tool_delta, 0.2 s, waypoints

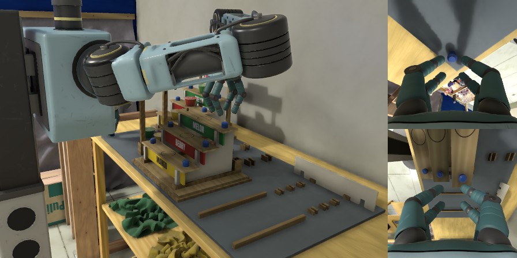R 86 238 906, 0 100 0, 84 0 54, 29, tips 19 -23 131, 19 23 131, -19 23 131, -19 -23 131. L -330 443 1309, -8 100 2, -21 0 -98, 27, tips 18 22 131, 19 -21 131, -19 -21 131, -19 21 131. Base. Camera 477, 1 31 95, 100 -3 0

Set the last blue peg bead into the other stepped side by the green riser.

R500500500500500500501t500500501i500500500m500501500r500501500 L500500507500500500492t500496500i500505500m500506500r500496500 B500500500
